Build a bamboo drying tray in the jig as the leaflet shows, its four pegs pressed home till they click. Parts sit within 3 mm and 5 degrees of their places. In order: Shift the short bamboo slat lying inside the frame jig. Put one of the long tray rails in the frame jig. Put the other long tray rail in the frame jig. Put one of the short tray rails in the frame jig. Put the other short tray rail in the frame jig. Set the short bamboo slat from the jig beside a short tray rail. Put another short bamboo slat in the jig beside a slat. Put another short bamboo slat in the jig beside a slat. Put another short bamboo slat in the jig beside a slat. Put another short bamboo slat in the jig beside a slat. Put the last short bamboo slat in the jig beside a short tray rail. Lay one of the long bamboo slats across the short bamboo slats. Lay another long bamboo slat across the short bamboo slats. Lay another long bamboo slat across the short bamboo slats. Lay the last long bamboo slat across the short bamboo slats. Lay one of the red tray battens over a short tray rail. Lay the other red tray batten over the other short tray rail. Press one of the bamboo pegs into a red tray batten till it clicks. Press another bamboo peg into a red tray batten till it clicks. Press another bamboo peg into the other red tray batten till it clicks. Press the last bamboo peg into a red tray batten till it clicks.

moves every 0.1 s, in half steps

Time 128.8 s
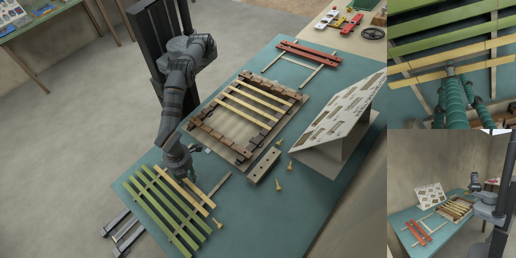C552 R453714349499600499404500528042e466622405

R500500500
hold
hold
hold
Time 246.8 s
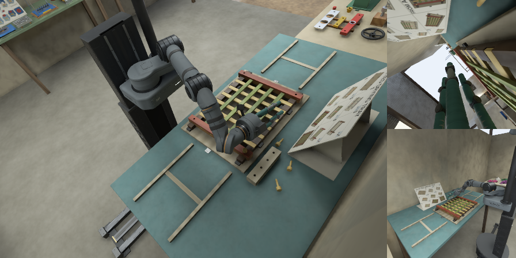C552 R555693413578515561492599487036e478645409

R497490488496510506500
R494490475495516512500
R493494463493522515500
R492498455492526519500
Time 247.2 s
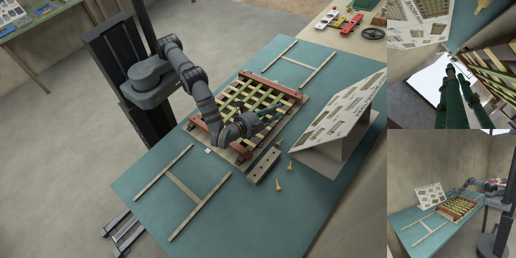C552 R554691408583524551482597484030e474636412

R491500457492526521500
R491500457492528521500
R491502457494528522500
R491502459496528522500
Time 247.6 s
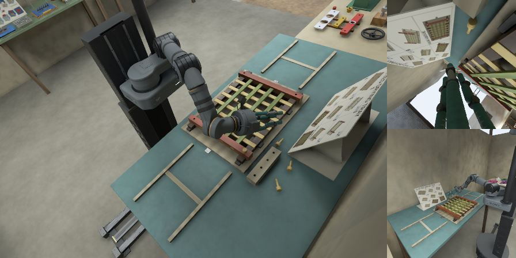C552 R552691398587539531463592485030e470625417

R491504459496528524500
R489504461498528524500
R489502461500530522500
R491502463500530522500
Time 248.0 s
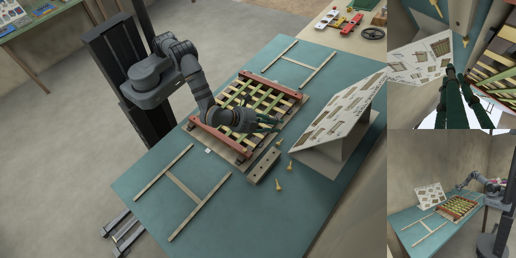C552 R550691389583554512446584495030e469615422

R491504465500528522500
R491504463502530522500
R489502463504530520500
R489502465504530520500
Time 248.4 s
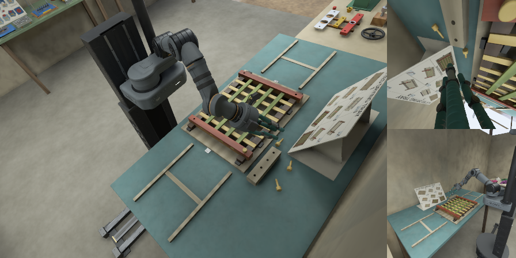C552 R548692381574567495434574510030e471607426

R489504465506530521500
R491502465509530519500
R489502463509530519500
R489502465509530519500
